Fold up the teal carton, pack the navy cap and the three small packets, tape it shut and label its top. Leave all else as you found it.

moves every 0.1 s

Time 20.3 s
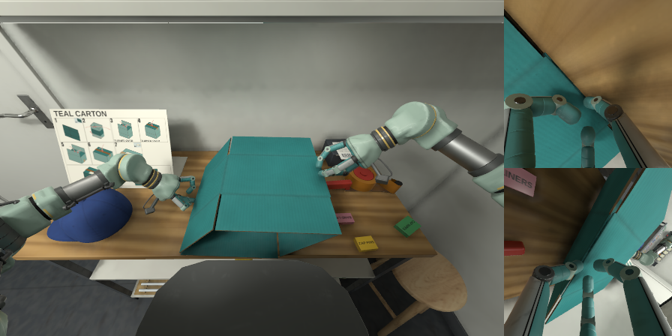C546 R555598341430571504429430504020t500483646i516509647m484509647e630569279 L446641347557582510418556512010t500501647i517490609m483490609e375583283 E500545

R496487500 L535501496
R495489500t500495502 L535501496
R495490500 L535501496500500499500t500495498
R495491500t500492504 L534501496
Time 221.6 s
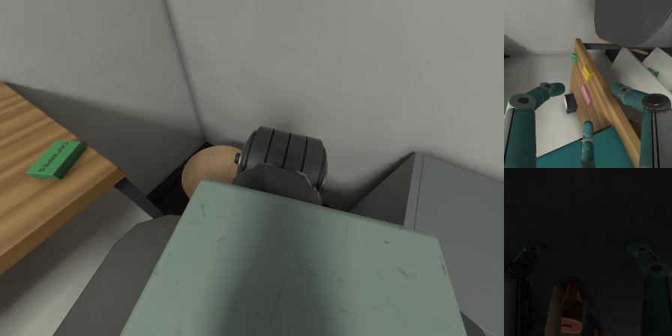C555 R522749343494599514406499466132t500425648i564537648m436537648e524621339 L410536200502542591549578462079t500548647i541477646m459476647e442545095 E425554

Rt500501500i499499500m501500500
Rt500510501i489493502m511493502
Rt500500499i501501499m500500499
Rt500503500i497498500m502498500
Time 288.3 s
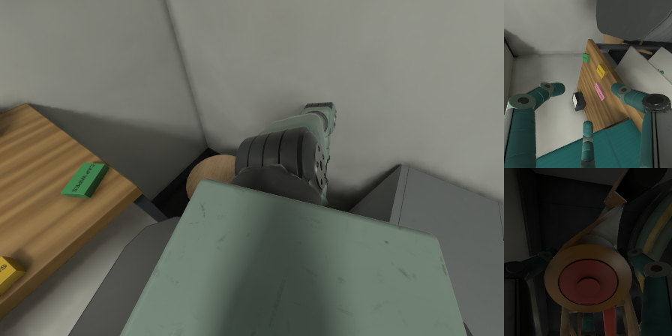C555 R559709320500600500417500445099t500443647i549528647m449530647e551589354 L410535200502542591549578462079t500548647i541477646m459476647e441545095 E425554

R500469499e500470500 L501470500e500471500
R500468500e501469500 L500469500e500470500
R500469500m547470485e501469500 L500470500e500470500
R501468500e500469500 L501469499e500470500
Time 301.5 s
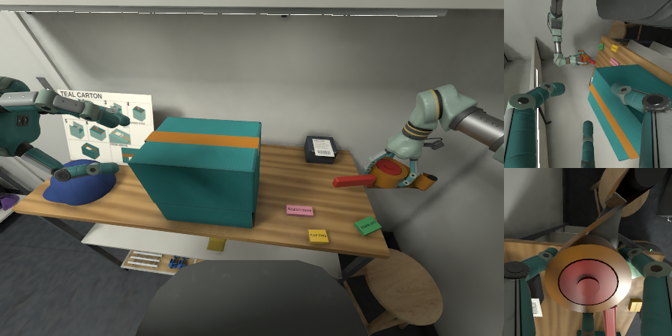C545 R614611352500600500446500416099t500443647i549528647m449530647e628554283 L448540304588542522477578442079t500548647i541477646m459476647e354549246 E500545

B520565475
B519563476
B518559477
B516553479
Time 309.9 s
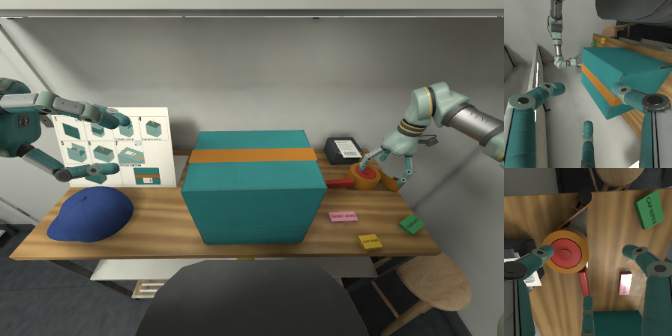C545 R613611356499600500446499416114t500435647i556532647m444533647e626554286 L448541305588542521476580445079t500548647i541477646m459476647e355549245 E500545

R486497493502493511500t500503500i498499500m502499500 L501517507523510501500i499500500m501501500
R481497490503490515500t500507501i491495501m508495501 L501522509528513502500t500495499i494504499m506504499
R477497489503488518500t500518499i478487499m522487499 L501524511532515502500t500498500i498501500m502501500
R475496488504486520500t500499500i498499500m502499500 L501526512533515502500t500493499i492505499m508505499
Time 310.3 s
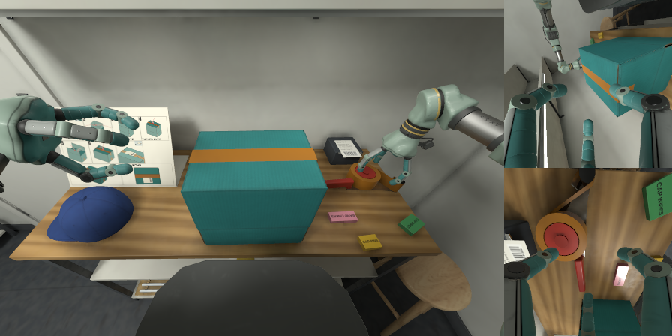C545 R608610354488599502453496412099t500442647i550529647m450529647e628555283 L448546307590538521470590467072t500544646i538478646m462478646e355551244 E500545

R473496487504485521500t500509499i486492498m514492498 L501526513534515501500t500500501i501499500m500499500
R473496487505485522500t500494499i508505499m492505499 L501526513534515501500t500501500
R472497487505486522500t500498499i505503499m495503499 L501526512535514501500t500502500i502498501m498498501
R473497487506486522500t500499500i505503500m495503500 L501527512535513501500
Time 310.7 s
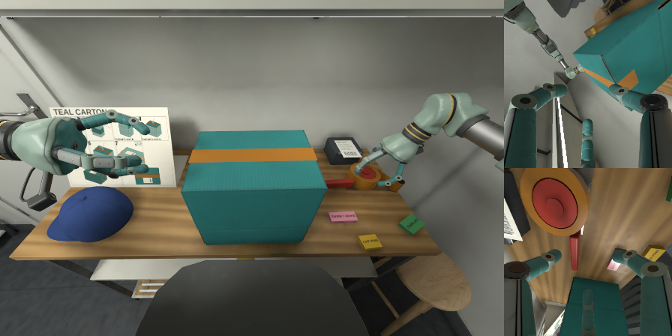C545 R598610350463593503471491405089t500446646i544526647m455526647e631559279 L449555312594530518468594511071t500544647i538478646m463478646e355553245 E500545

R472497487506487522500t500502500i501501500m499500500 L502527512536513501500t500499500i499500500m501501500
R473497487507487522500 L502526512536513501500t500495499i494504499m506504499
R473497488508488521500i499500500 L501526512536512501500t500498500i499501500m501501500
R473497488509488521500t500507500i491495500m509495500 L501526512536511500500t500494499i493505499m508505499
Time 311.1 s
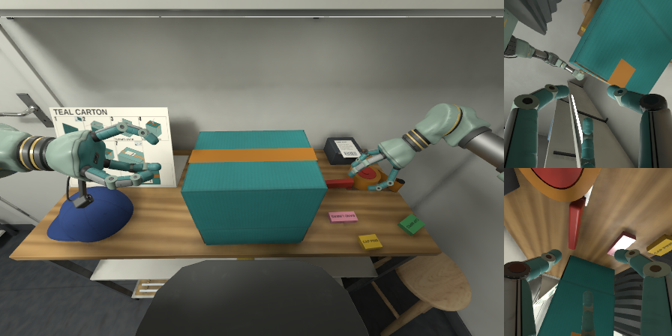C545 R589609347442582502487494401089t500448646i545526647m454526647e632563275 L449563316596524515472582549064t500540646i535480646m466480646e355556248 E500545

R472497487510489522500t500504500i497498500m503498500 L501526512536511500500t500500501i500500501m500501500
R472497487510489522500t500508500i491495499m509495499 L502527512537510500500m498499500
R472497487511490522500t500516498i482489496m518489496 L501526512537510499500t500501501m497498501
R472498487511490522500t500503500i496497500m504498500 L502526512537509499500
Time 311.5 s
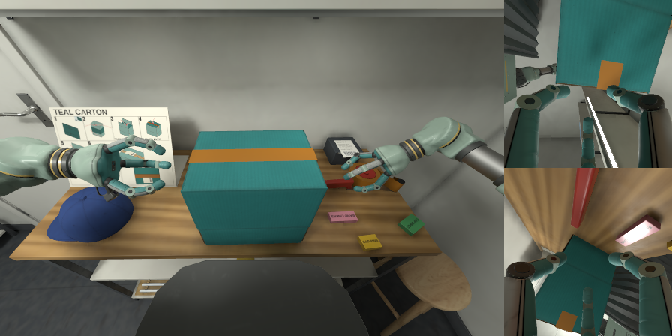C545 R579608343425566502500503400064t500459646i534520645m466520645e633569272 L450572320598518512480557580063t500540647i534480647m466480646e356560252 E500545

R472498487512491522500i504502501m497502501 L501526513537509499500t500498500i498501500m501501500e506519518
R472498487512492522500 L502527513537508499500t500499500i499500500m501501500e507519519
R472498487513493522500t500500501i502502501m498501501 L501527512537507498500t500498500i499501500m501501500
R472498487513494522500t500502500 L501526512537507497500t500499500m501500500
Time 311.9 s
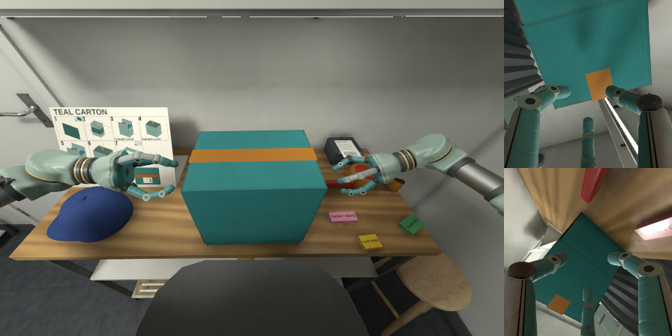C545 R570607340411546502507518402069t500457647i537521646m464521647e634575269 L451580324599512509489522597061t500538647i533481647m466481647e358566257 E500545

R472498487514495522500t500504500i497498500m503499500 L501526512537506497500t500498500i499501500m501500500
R471498487514495522500t500504499i495497499m506497499 L502526513537506497500t500499500m501501500
R471498487514496522500t500512497i484491495m516491495 L502527513537505497500m501500500
R471498488514496522500t500503499i496498499m504497499 L502527512537505497500t500499500i499501500m502501500
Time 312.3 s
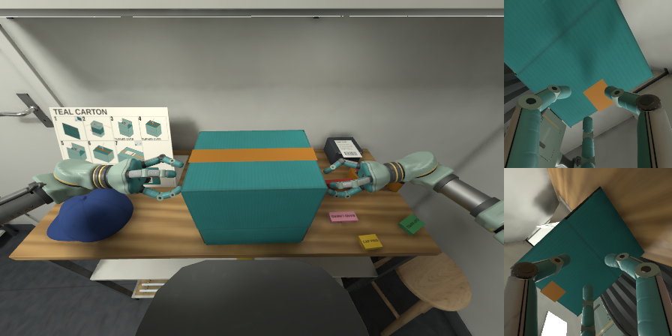C545 R561606336403524502507534406053t500464645i529517645m471517645e632583266 L451588328600505505496483599059t500537647i533481647m467481647e362574263 E500545

R471498488514497521500t500511498i487492497m512493497 L503527511535505497500
R471498489512497518500t500497502i506503503m494503503 L509529509527504498500
R471498491509498514500 L514530506518502498500
R474498494 L516526502510501499500
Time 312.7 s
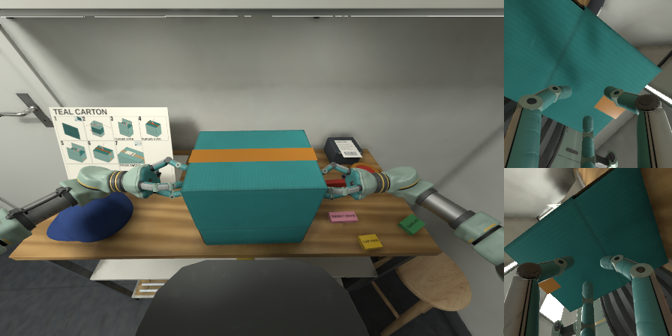C546 R551605333400504500502548412050t500466646i528516646m472516646e629591266 L453597332600501501499453588057t500536647i532482647m469482647e366583267 E500545

R478499496m497502500 L515520500
R482499498 L512513499
R485499498 L511508499
R488499499 L510505499
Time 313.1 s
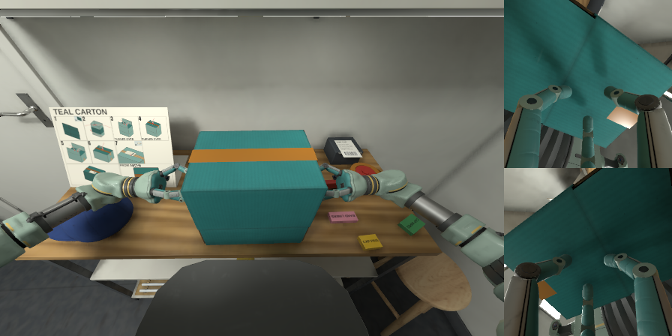C545 R545605332400501500500549413056t500464647i531518647m469518646e627594267 L457603332600500501499450586056t500536647i532482647m469482647e369588269 E500545

R490499499 L510503499
L508502499
L506501499
hold
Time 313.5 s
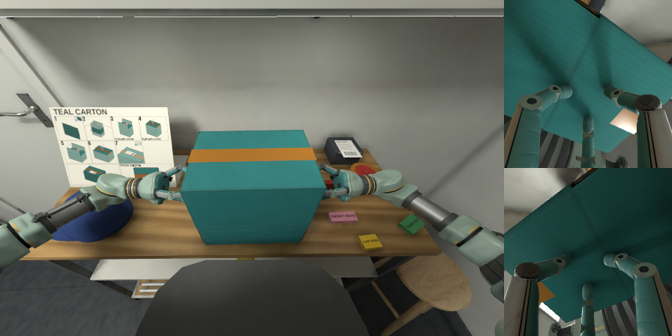C545 R543605333400501500501549413056t500464647i531518647m469518646e627595267 L459604332600500501499450586056t500536647i531483646m468482647e370589270 E500545

Rm500500501 Li500499500
Lt500500499
hold
hold
Li501498501
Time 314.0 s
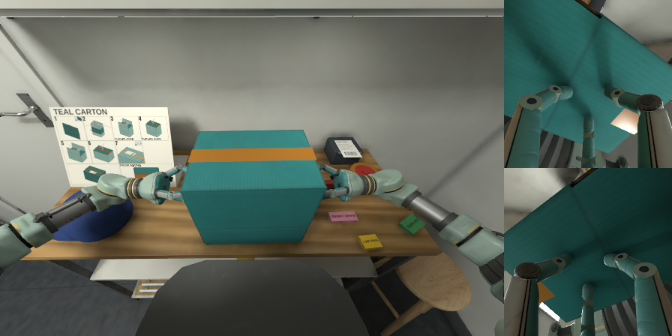C545 R543605333400501500501549413056t500464647i531518647m469518646e627595267 L459604332600500501499450587056t500536646i531483646m467483646e370589270 E500545

R496498498 Lt500500501m502499501
R496493498m499501502 L505494498m503498501
R496487497498500500500i500501500 L505488498497500500500i499499500m503499500
R496479495490500500500 L506480495489500500500t500495499i494503499m508503499
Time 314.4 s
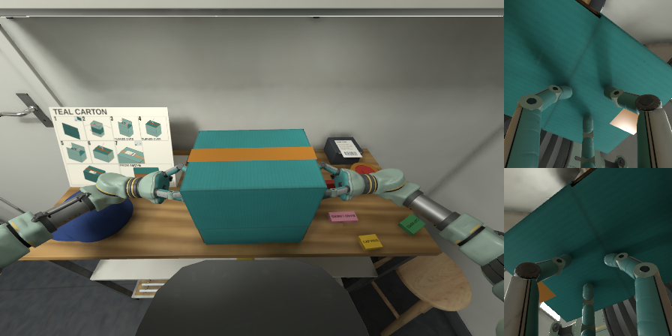C546 R544603332400501499501548412056t500464647i532518647m470519646e627594267 L459603332600500501499451587055t500536647i531482646m469482646e370588269 E500545

R497475491480500500500 L506475492480500500500t500492498i490506497m510506497
R497474488472501500500 L506475488472500500500t500495499i494504499m506504499
R498476486467501500500i498500500m497500501 L506476487467500499500t500499500i499500500m501501501e492480499
R498480486464501500500 L506480486464501499500t500502501i503498501m497499502
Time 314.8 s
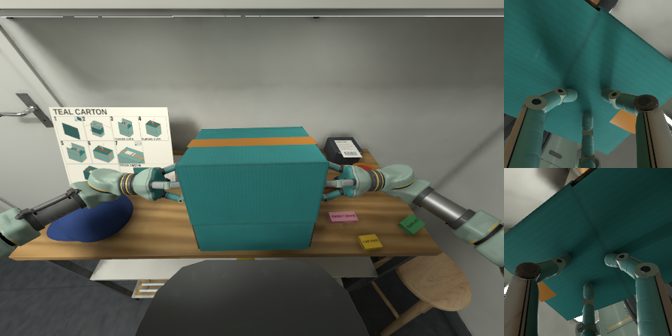C545 R544597329400501500500522402056t500464647i532519646m470519647e630589265 L460596329600500501499478598042t500531645i524486645m476486644e367583268 E500545

R499483487463500500500i498499500 L507483487463501499500t500502501i504498501
R499486488462500500500m497499500 L507487488462501500500t500503501i504498501m496498502
R499489488462500500500m496499500 L507489488462501500500m495497502
R498491488462501500500i498499501 L506491489462501500500i503498501
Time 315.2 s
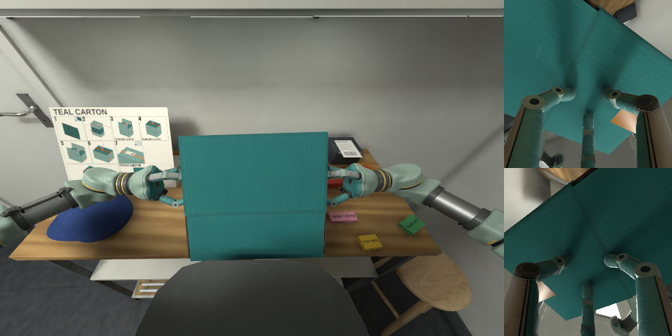C546 R545593326400501500500487401056t500464647i531518646m469518647e633584263 L461593326600500501499513599044t500532645i527485645m475487644e365578267 E500545

R498493489462501500500 L506493489462501499500t500503501i503498501
R498495490462501500500 L506495490462501499500
R498496491462501500500m498501501 L507497491462501499500m495496502
R499497493462501500500m498502501 L507498493462501499500
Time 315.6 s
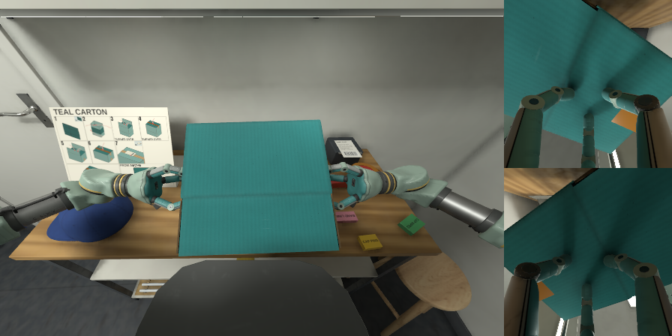C545 R545592323400501500499444417056t500464647i530518646m468516647e635581261 L461592324600500501499555583047t500533646i528484646m474486645e363575267 E500545

R499499494462501500500 L507499494462501499500
R498500495463501500500i500500502m499503501e502491502 L507500496462501499500
R498501496463501500500 L507500497463501499500
R498501498463501500500m499503500 L507501498462501499500
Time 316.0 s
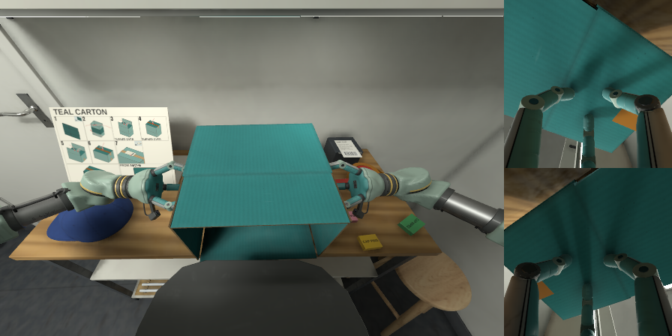C545 R546593322400501500499416445056t500464647i531518647m468517647e636578261 L462592323600500501500584555048t500533646i528484646m472486645e363574267 E500545

R498502500462501500500m499503500 L507501499462501500500
R498502501462501500500i500500501 L507501501462502500500
R498502502462502500500m500501500 L507501502462502499500
R498503503462502500500 L507502503462501499500e506495515
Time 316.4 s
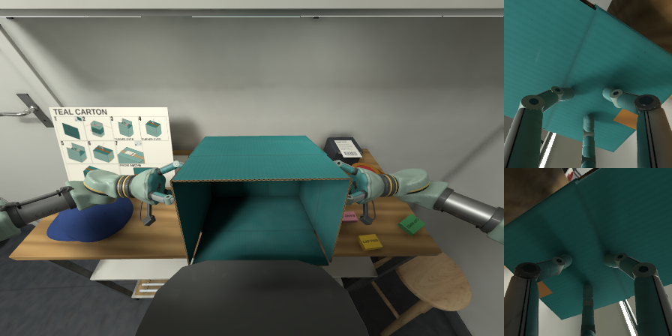C545 R547594323400500500499401483057t500464647i531517647m468519647e637576261 L463593324600501500499598517049t500534646i528484646m471485645e364573269 E500545

R498504504463502500500i500501501 L507503503462501499500
R498505505463501500500m501500500 L507503504463501499500
R497506505462501499500m501499500 L506504505463501499500
R497507506462501499500 L506505506462501499500
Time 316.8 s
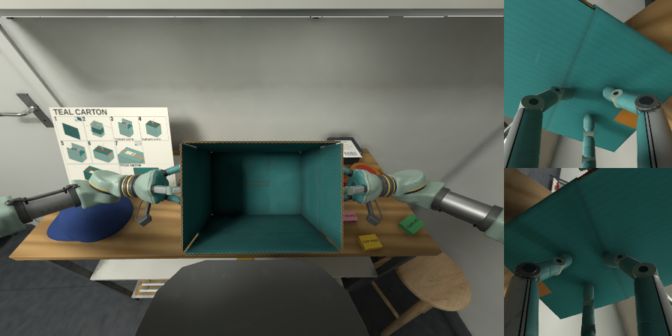C545 R547595324400500501500402518056t500464647i531517646m468519647e636576263 L463595326600501500499598482050t500534646i528484646m471486645e365571272 E500545

R497508507462501499500i501502502 L506507507462501499500
R497511508462501499500 L506509508462501499500
R496513510462501499500i501503502 L505511509463501499500
R496518510463501499500 L505515509462500499500
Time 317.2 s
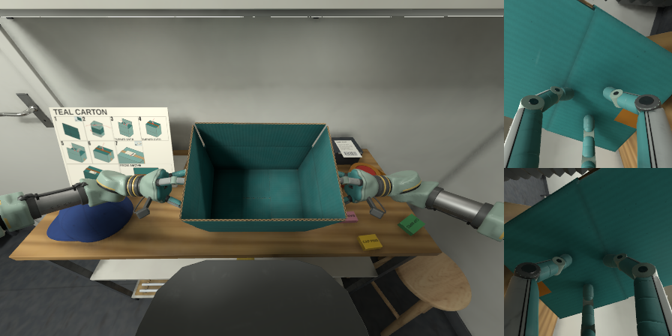C545 R548599328400500501501420559056t500464647i530517647m469518647e635576266 L463599329600501499499581441051t500534646i528483646m471485645e367571276 E500545

R496521510463501499500 L505519510463500499500
R496523509467500499500i502503501 L505521509467500499500
R496523508472500499500 L505521507473501499500
R496521505481500499500i503502501 L505519504481501499500
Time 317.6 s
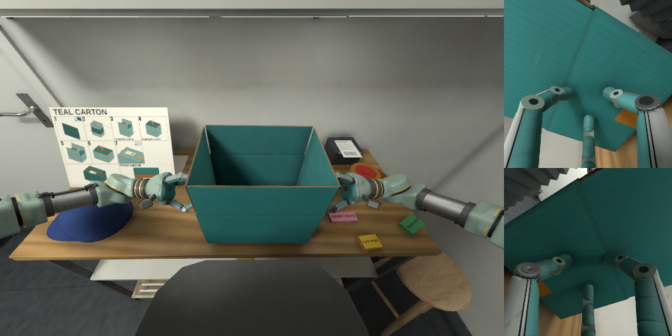C546 R548606331400499501502444583056t500464647i530518646m469518647e632578270 L464606332600501499499556417051t500534646i528483646m470485645e370572280 E500545

R496517502 L504515502
R496513500495500499500i503502502 L504511500494500499500t500501500
R496508499 L504506499
R496505499
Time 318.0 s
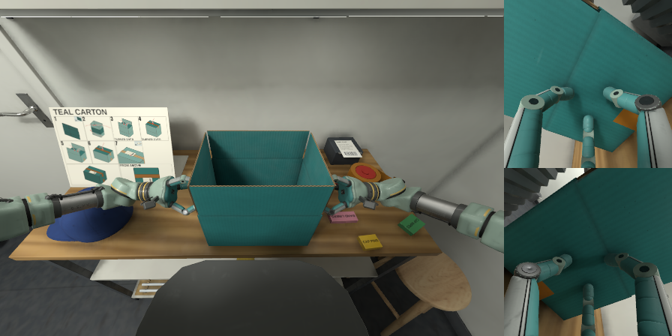C546 R548610331400499502502450586057t500464647i532518647m469519647e631580271 L464610333600501499499550414051t500535646i528484646m470484646e371575281 E500545

Rm500499500
Ri500502501
hold
Ri499502501
hold
R497499499i498502500 L503497499
R502496499 L498494499
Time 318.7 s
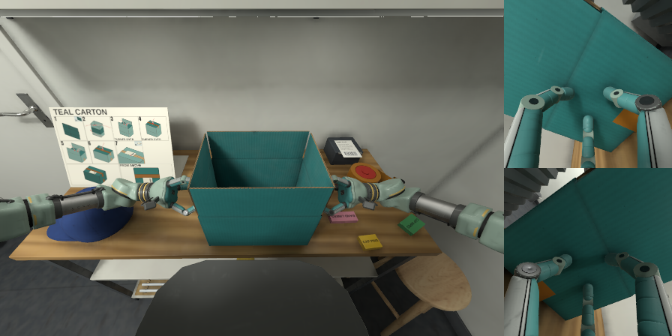C546 R548611331400499502502450587057t500464647i533518647m469518647e631580271 L464611333600501499499550413051t500535646i528484646m470483646e372575282 E500545

R509490499i497501500 L491489499
R517476499 L482477499501501501500i503498501
R522465498500500498500i499499500 L473468499502502503500t500503500i504498500m497498500
R520468498501500496500i500499500 L462468499506504510500t500506500i506497500m495497500
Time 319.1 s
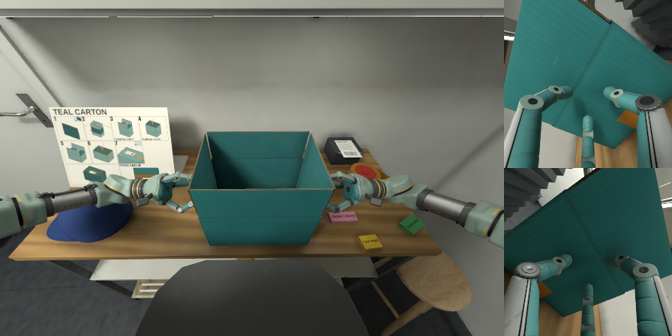C546 R552606331400500502501450587056t500464647i531519647m469518647e633577269 L459606332600501498498551414055t500536646i531482647m469483646e369571279 E500545

R516479497503499492500t500499500i502499500m499501500 L451476499510507517500t500504500i504498500m496497500
R515489496506498485500 L443485499514509524500t500508500i507496500m493495500
R518493495509497478500t500498500i502501500m498501500 L438491499516510527500t500504500i504498500m496498500e491465491
R521495494511496472500e509467493 L437493499517511529500t500510500i509495500m491495500
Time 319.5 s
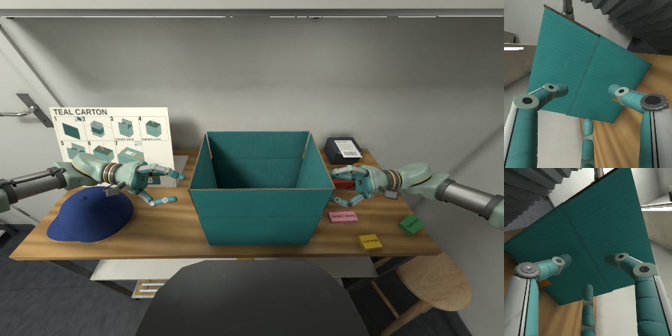C546 R557601330401513500493446584058t500463647i532519647m468519647e636570267 L443601333597523492480559422071t500544646i537479646m462478646e365561275 E500545

R523496492513495469500t500498500i502501500m498501500e509468490 L437495499517512529500t500504500i504498500m496498500
R523498492513494467500t500498500e507469492 L438495499517514530500t500510500i509494500m491495500
R522500492513493466500t500498500i502501500m498501500 L439496499516515530500t500503500i503498500m497498500
R521503493512492466500 L440496499516516529500t500510500i509494500m491495500
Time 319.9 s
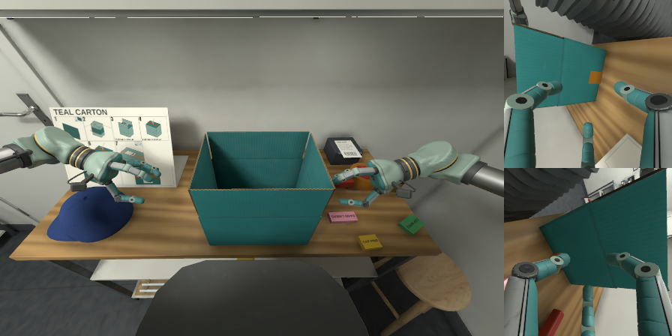C545 R564602328411546499469442576063t500461647i534520647m466519647e639560263 L424601333584553487451562438088t500553646i545474647m455474647e364552273 E500545

R519506494511491466500t500498500i502501500m498501500 L441496499516516529500t500503500i503498500m497498500
R518509495510489466500 L441497498516517529500t500510500i509495500m491495500
R517512495509488466500t500498500i502501500m498501500 L442497498515518529500t500503500i503498500m497498500
R516514495508487466500 L443499498515518529500t500510500i509495500m491495500
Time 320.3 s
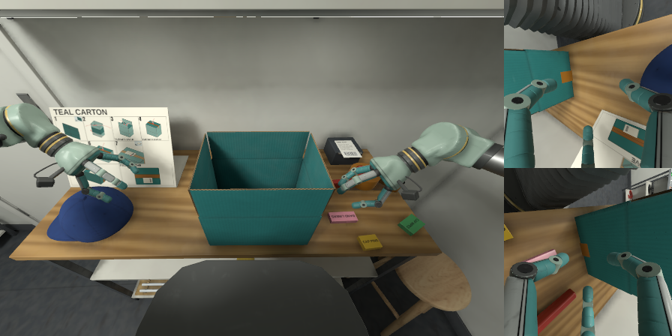C545 R570605326431572497445449566066t500459647i536520647m464520647e638554264 L407601333564575486427553457104t500560646i552470647m448470647e363546271 E500545

R515516495508487466500t500498500i502501500m498502500 L443499498514518530500t500502500i502499500m498499500
R515517495507487466500t500498500 L444501498513518530500t500509500i508495500m492495500
R514517495507487466500t500498500i502501500m498501500 L445501498513518530500t500503500i502499499m498499499
R514516495507487466500 L447502497512517530500t500509500i508495500m492495500
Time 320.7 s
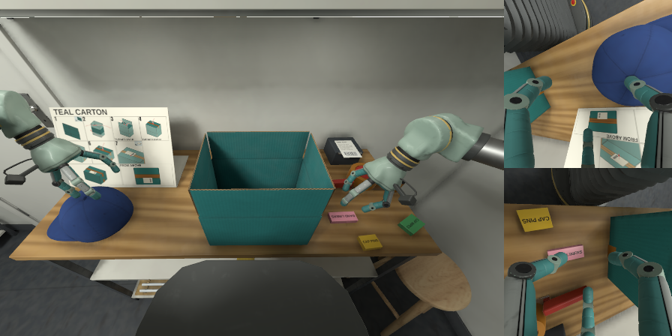C545 R576612324466594495419473552071t500457647i538521647m462522647e636550269 L386602333531595490406529482120t500569647i559466647m441466647e362542268 E500545

R513515495507488468500t500498500m499501500 L450502498511516528500t500504501i502499500m498499500
R511512496506490474500t500499500e487488521 L460502498509513523500t500508500i508495500m492495500
R508509497504493482500e490491516 L470501498506509517500t500509500i509495500m491495500
R505505498503495489500e493494511 L483500498504505510500
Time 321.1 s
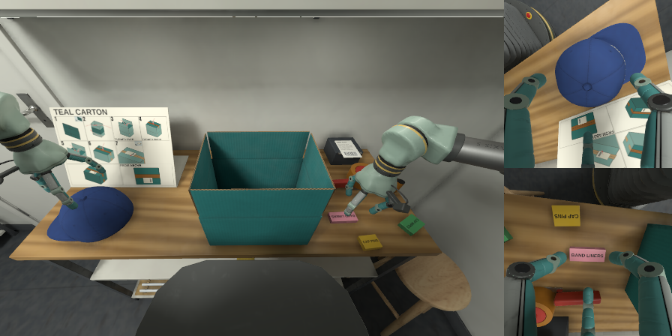C545 R580617324496600499409497541073t500455647i538522647m462523647e633547275 L371603333504600498400504499141t500579647i568461647m432461647e361541263 E500545

R503502498e495496507 Lm497498500
L498499499501501502500
hold
hold
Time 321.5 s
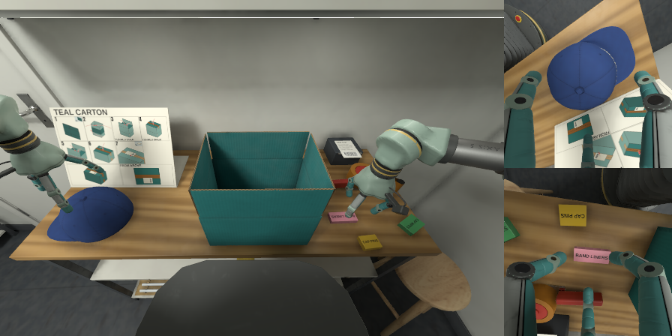C545 R581617323501600500408501539073t500455647i538522647m462523647e632546277 L369604333500600500400500501142t500582647i571459647m429459647e360541262 E500545

R500499499
R500500499
R499505500500502500500
R498513500500503500500
R495527501500506501500
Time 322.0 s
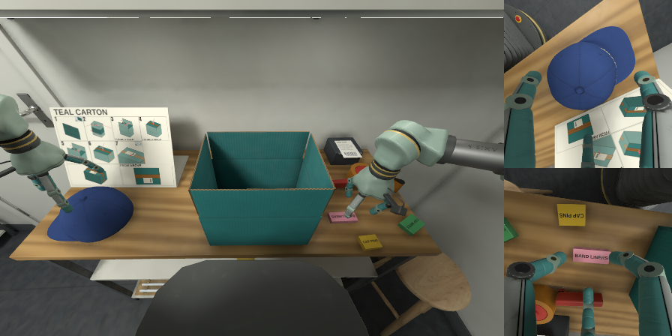C545 R581619324501600500408501540073t500455647i538522647m462523647e632546277 L369603333500600500400500501142t500582647i571459647m429459647e360541263 E500545

R494539502500508501500
R493545502500508501500
R495544502500506501500
R497535500
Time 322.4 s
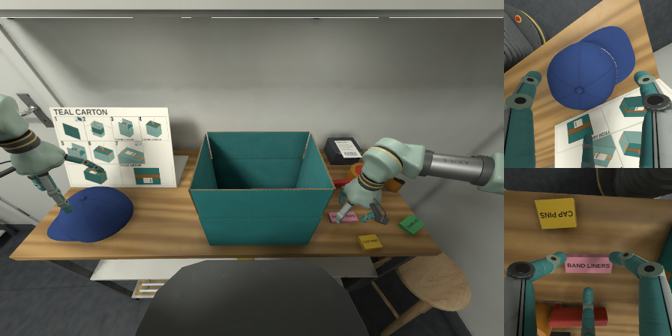C546 R579632324500600500412500547073t500455647i538522647m462523647e630553280 L369604333500600500400500501142t500582647i571459647m429459647e360541263 E500545

R499525499500502500500
R500514499
hold
R500502499
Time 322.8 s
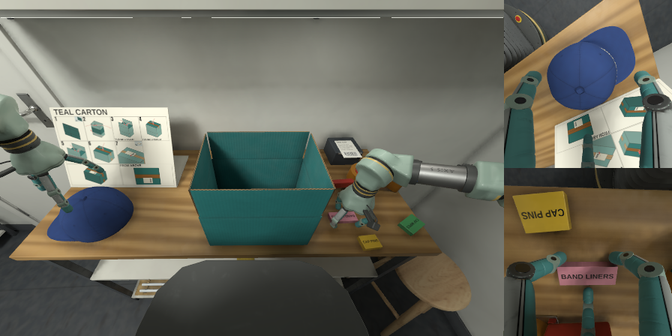C545 R578638325500600499412500548073t500455647i538522647m462523647e629557281 L369603333500600500400500501142t500582647i571459647m429459647e360541263 E500545

Rt500504500i496498500m503498500
Rt500512500i489494500m510494500
Rt500512500m510494500
Rt500512500i489494500m510494500
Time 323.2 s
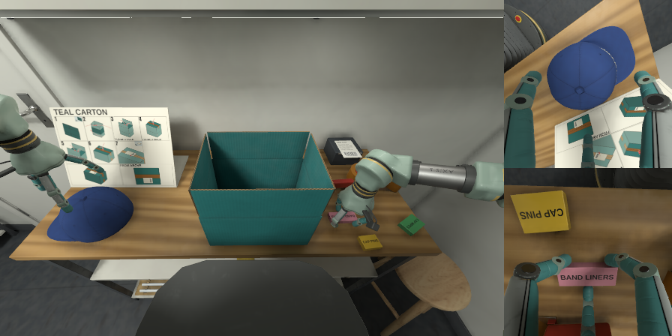C545 R578639325500600500413500548055t500465647i530517647m469518647e629557281 L369603333500600500400500501142t500582647i571459647m429459647e360541263 E500545

Rt500512500i489493500m511494500
Rt500506500i495497500m502498500
Rt500501498i496499497m506496497
Rt500503497i493499496m511493495
